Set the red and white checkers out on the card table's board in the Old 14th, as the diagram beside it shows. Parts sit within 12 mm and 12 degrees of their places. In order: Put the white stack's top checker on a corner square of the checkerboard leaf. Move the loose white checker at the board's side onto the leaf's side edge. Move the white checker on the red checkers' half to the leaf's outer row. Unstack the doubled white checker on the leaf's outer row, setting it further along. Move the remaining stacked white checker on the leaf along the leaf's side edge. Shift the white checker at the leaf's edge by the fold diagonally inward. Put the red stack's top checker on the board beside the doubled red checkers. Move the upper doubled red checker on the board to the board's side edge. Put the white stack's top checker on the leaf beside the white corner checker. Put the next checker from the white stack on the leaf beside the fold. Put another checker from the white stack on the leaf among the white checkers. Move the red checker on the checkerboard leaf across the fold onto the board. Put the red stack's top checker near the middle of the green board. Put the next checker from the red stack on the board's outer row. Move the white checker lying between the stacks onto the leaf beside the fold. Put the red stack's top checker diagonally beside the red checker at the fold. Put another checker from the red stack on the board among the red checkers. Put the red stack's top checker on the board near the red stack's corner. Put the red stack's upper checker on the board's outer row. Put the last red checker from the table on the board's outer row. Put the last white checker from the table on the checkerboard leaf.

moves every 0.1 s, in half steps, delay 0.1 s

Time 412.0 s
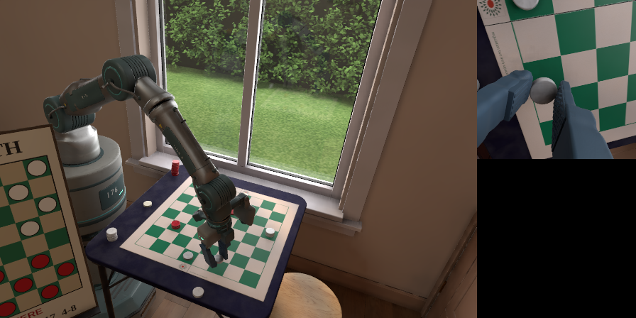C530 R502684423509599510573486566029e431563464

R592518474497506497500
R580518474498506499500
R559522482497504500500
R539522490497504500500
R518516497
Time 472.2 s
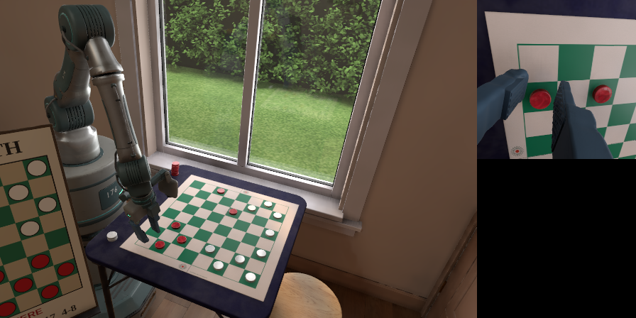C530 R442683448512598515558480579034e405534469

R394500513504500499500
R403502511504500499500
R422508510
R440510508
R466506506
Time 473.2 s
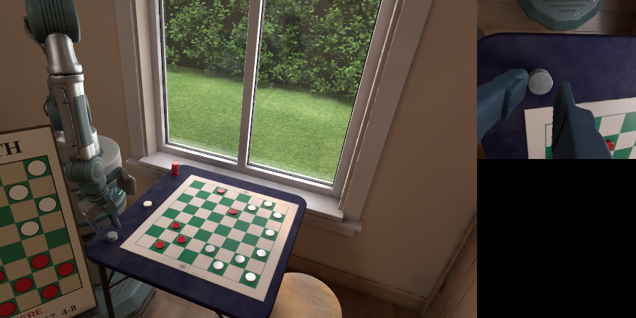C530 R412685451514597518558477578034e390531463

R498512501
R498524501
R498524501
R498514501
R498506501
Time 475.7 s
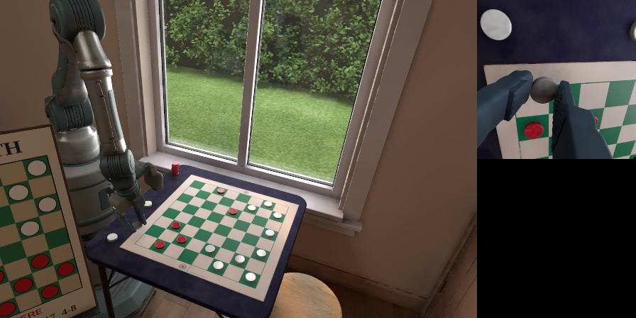C530 R435683456512598517558479579029e400531471

R610496529
R609496527497500500500
R609498527
R610498529497500500500
R610500529
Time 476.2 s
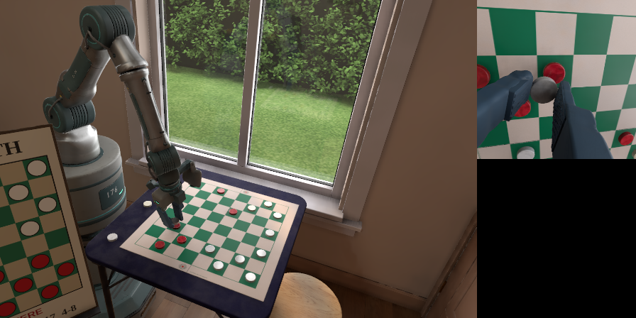C530 R464683464511598515558482579029e415536480

R609500528497500500500
R608502526
R609502528497500500500
R609502528
R609504528498500501500
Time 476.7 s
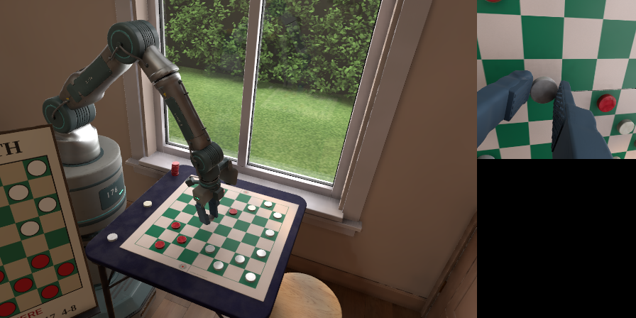C530 R493684471509599513559484580029e429545486

R608506526
R608508526497500500500
R608508526
R600510527497500500500
R588514521
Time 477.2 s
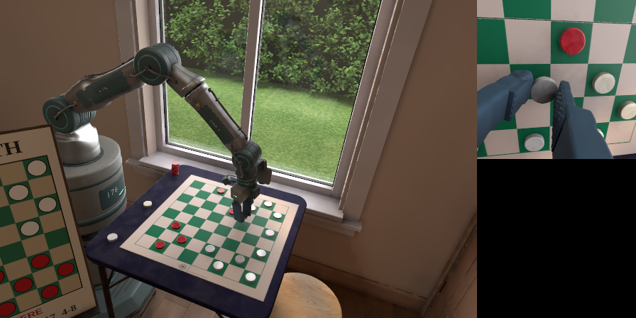C530 R522686478507599511559487580029e443560492

R565518516
R543520510499500498500
R519516506
R506510501499500498510
R499504498500500497504
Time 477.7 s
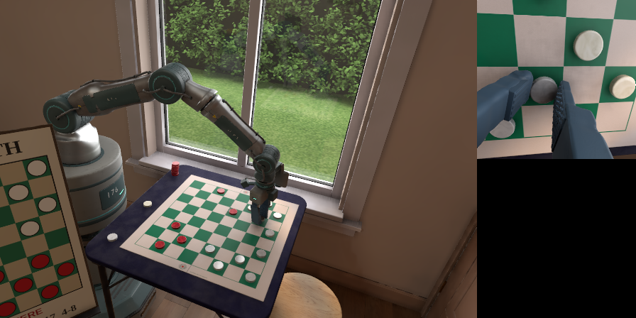C530 R535691481507599510559488580028e452574494

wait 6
R497496500
hold
hold
R497498500
hold
R497494500
R498480501
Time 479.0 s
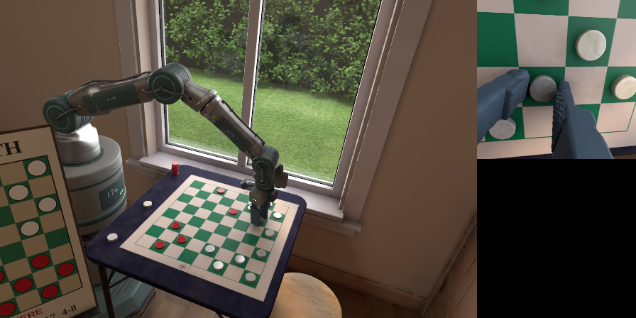C530 R534691481508599510559487580033e452574494

R495466504
R477464510502500499500
R456472518505500496500
R438482524508500497500
R428490527508500497500
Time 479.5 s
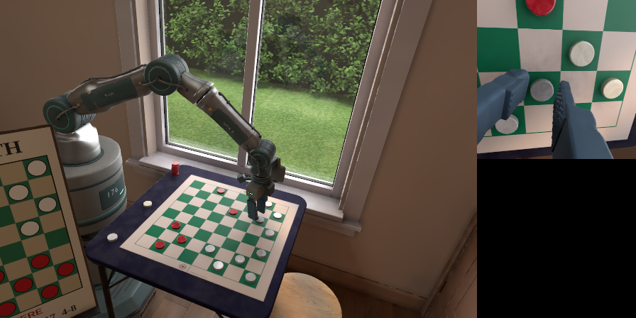C530 R530685483509599511558485580033e448566495

R425498527506500495500
R429502526506500495500
R441506522508500497500
R459508516506500498500
R477506510
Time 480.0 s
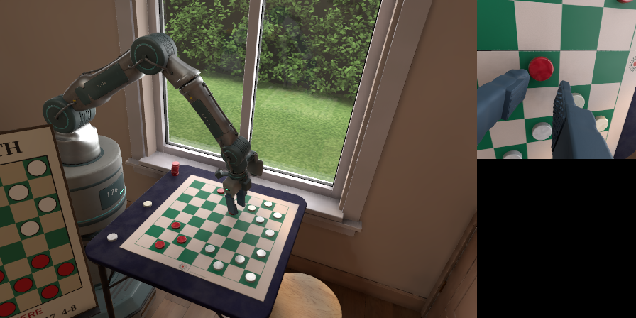C530 R513685490513598517558478579033e440553496

hold
hold
hold
R497512500
R498524501
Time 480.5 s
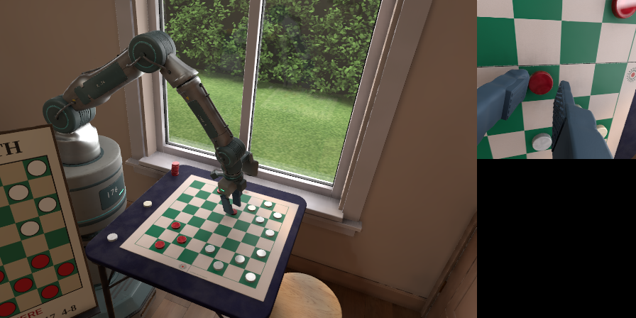C530 R510686491514597519558477578033e439552496

R500524500
R500514500
R497506500
hold
hold
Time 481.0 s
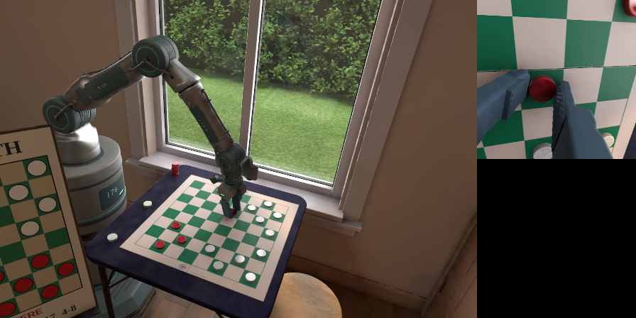C530 R510691491514597518558477578032e441555495

hold
hold
R498500501502500499493
hold
hold
hold
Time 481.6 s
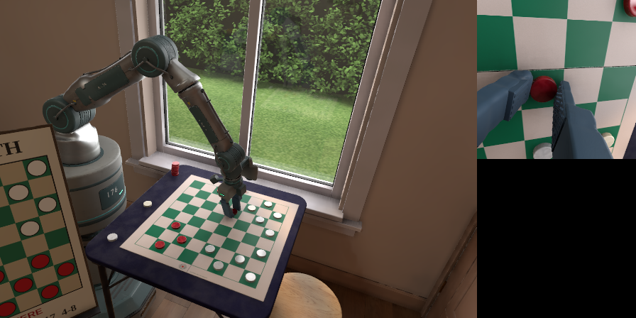C530 R510691491514597519558477578029e441555495

R498498501500500500490
R498480501500500500490
R498462501500500500490
R496466501
R496484501
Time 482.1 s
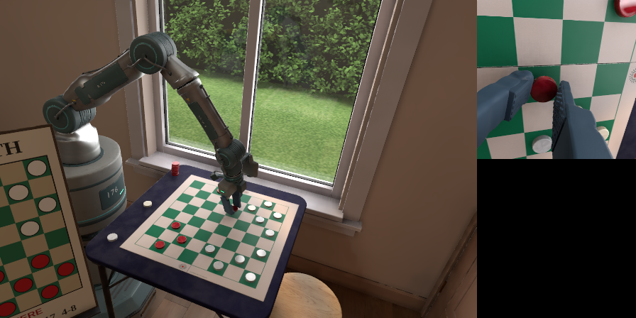C530 R510687491514597519558477578028e440553495

hold
R500498500
hold
hold
R480494490497500502500
R460492480494500505500
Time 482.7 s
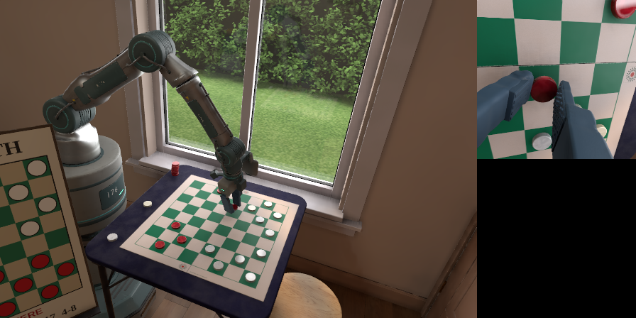C530 R510686491514597519558477578028e439552496

R440498471492500506500
R432510466490500507500
R443522471490500507500
R464526482492500506500
R482520493
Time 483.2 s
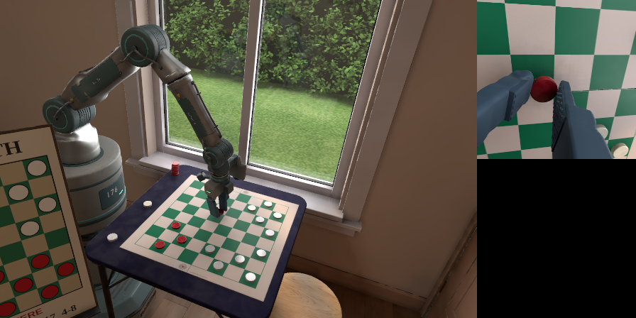C530 R497688484509599512559485580028e435548493

R493512498498500501510
R497504500500500500505
hold
hold
hold
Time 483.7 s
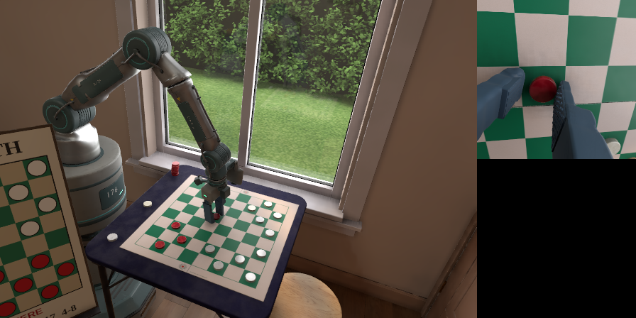C530 R495692483507599511559487580033e436550493

hold
R498480501
R498464507499498498500
R480460530499494498500
R461466554502488499500
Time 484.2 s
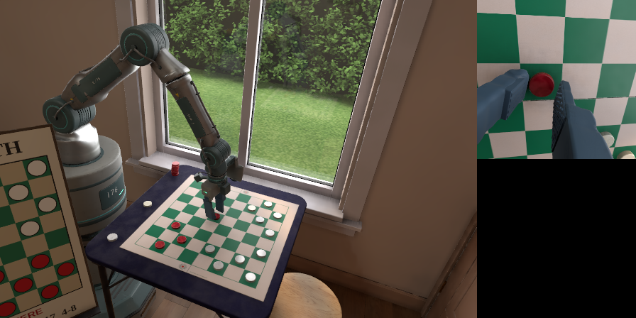C530 R494687484508599510558487580033e435547494

R446472576503484498500
R437474585504480499500
R433478591504480500500
R433478591504480500500
R432480589504480500500
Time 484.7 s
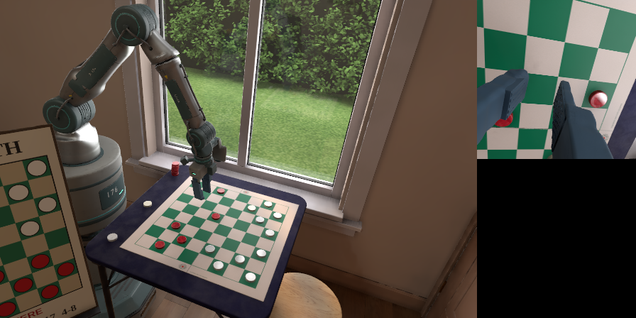C530 R480681505507599514545485588033e426536504

R433480589505480497500
R431482591506480499500
R432482591506480500500
R433484589506480500500
R433484590506480498500
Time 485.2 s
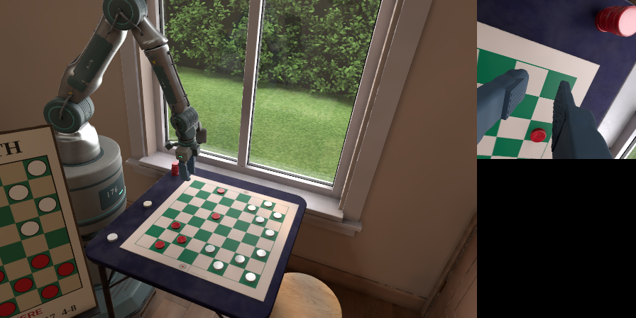C530 R462676528506598518528481594033e417528516

R432486589506480500500
R435490585504482501500
R447494569504484501500
R461500552504488501500
R478500528
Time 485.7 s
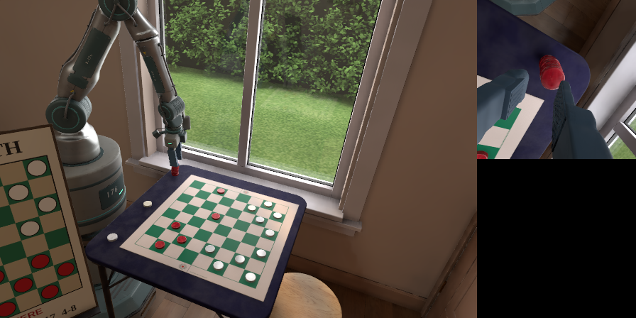C530 R447674549503598522512478597033e408524527

R493498509502498500500
hold
hold
hold
hold
R498512498
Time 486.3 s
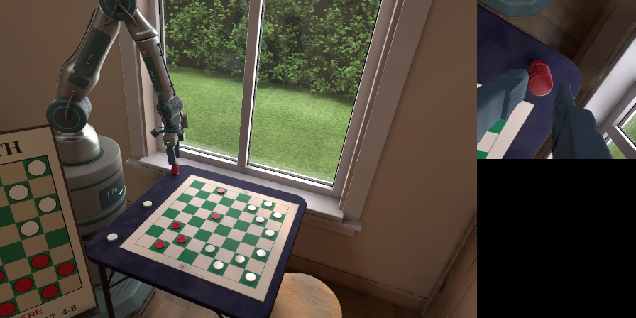C530 R445675552503597523511477597033e408524528

R498524498
R498524498
R498514500
hold
R498500498
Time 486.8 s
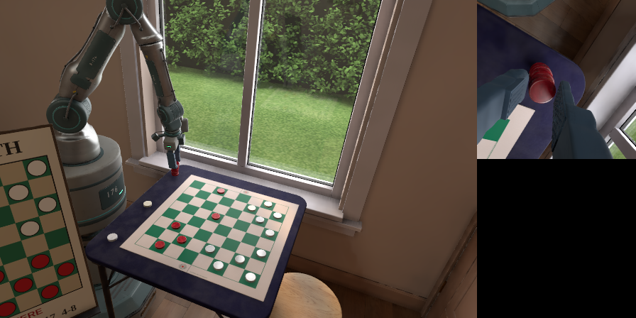C530 R445679552502597523511477597033e413526530

hold
R498498498502500500492
hold
hold
hold
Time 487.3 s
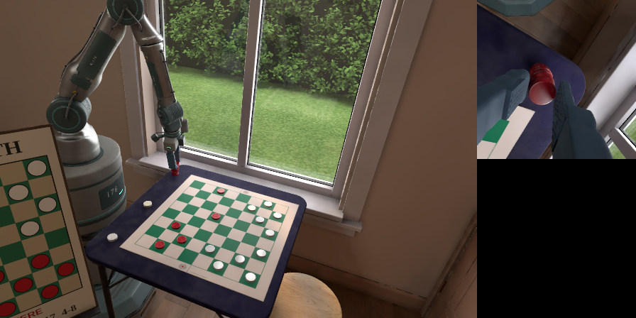C530 R445680552502597523511477597030e413527529

R498486500500500500490
R498466500500500500490
R498462498500500500490
R498478498
hold
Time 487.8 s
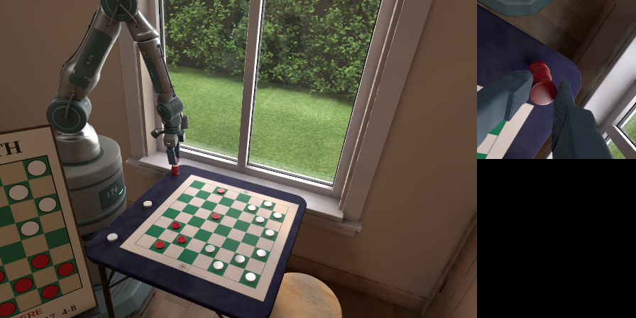C530 R445675552503597523511477597028e408524528

hold
hold
R505494479500504498500
R516492456498508498500
R527496432496512501500
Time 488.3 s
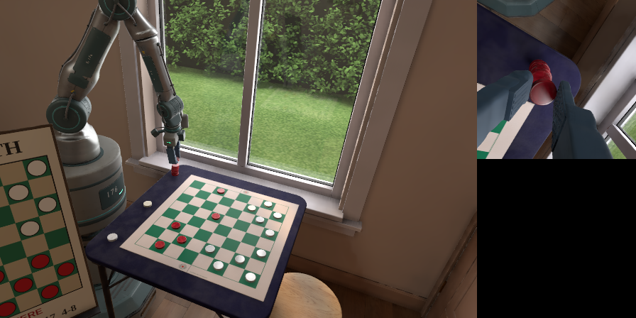C530 R446674551503597523512477597028e408523527

R534504418496516501500
R538510408496518501500
R539510404494518501500
R540512404494520501500
R540512406494520500500
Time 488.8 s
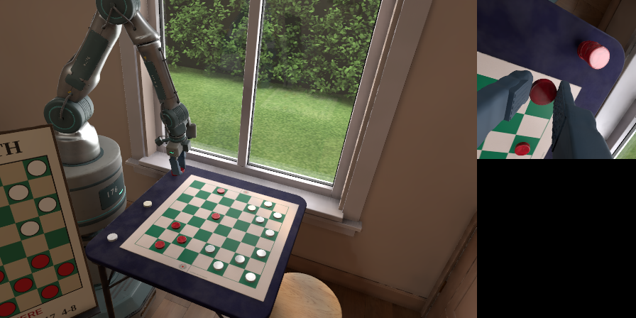C530 R455675529505598520525479595028e412525516

R539516406494518500500
R540516405494518500500
R540518405494518500500
R540518406496518500500
R538522407496520500500
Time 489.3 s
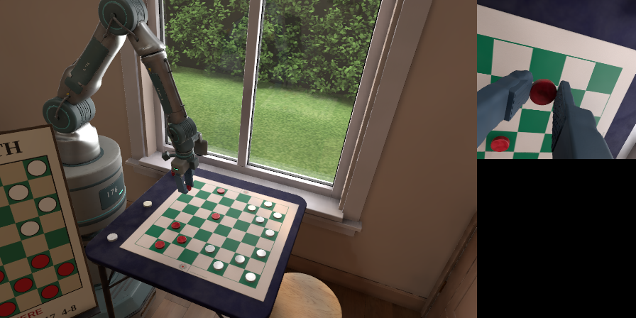C530 R466679504507599516541483590028e419531504

R538524407495520503500
R536526413495518503500
R533528424496516500500
R523530444496512501500
R515526465496508501500
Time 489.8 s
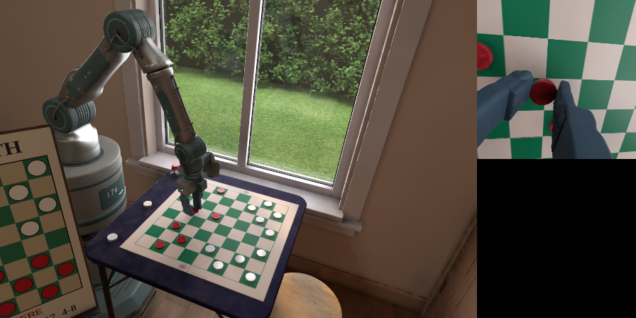C530 R475686481507599512555486582028e426540491

R507520485497504500500
R500512497499502498510
R498504501499500498504
hold
R498498501500500500500
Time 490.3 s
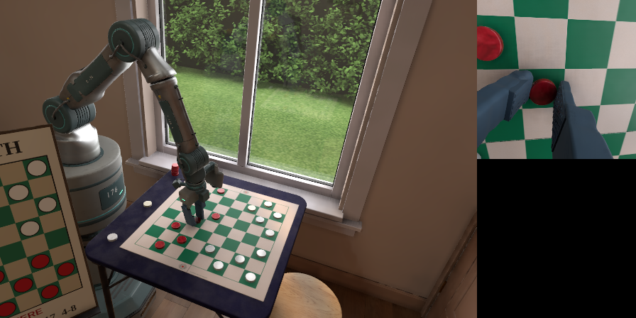C530 R477691476507599510559488580029e429544488

hold
hold
R500480503
R498464507
R487460532502494499500
R473468560502486499500
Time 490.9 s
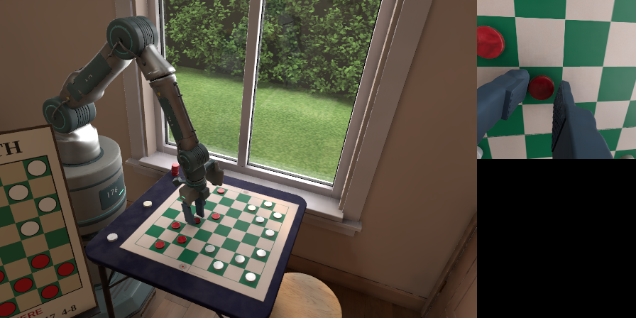C530 R478688476507599510558488580033e427541489

R464474583503480498500
R459478593503478498500
R455480599503476498500
R456482601504476500500
R454482600506478499500
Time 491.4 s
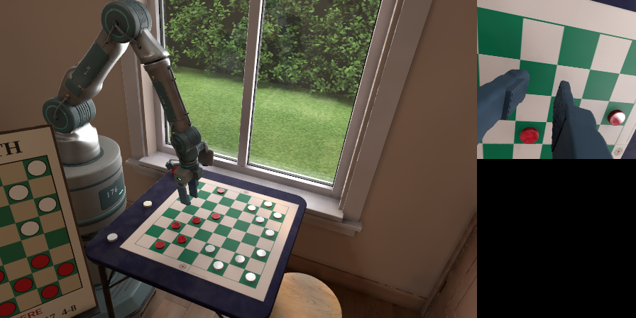C530 R469682497507599513544485589033e421533500

R455484600506478499500
R454484599506476498500
R456486599506476500500
R456486598506478500500
R456486597506478500500
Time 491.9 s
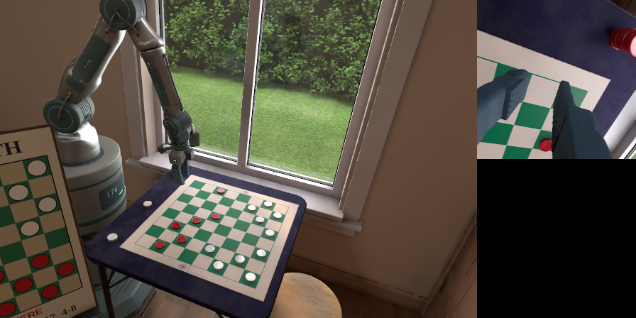C530 R457678523505598518524482595033e415527514

R455488597506476499500
R456492592506478499500
R465496578506482499500
R474500557506486501500
R486500531504492502500
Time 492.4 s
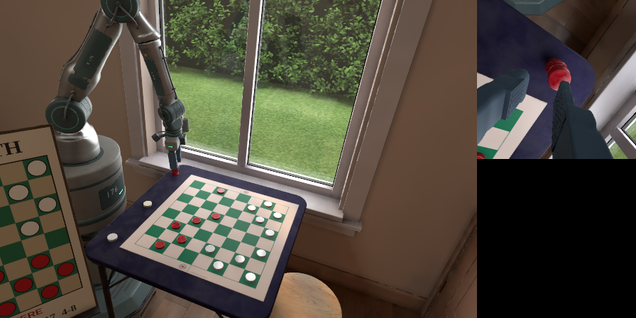C530 R447676548502598522505478597033e410525527

hold
hold
hold
hold
R498512498
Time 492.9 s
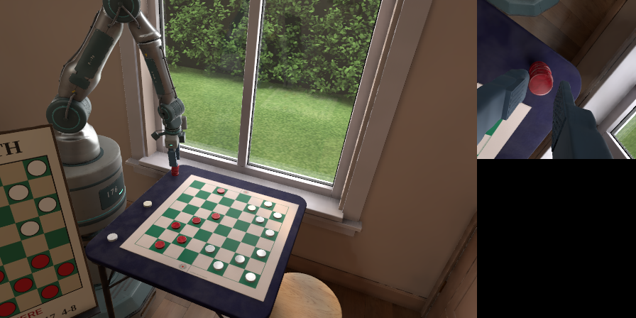C530 R445677552500597523502477597033e410525529

R496524498
R498524498
R498514498
R498506498
hold
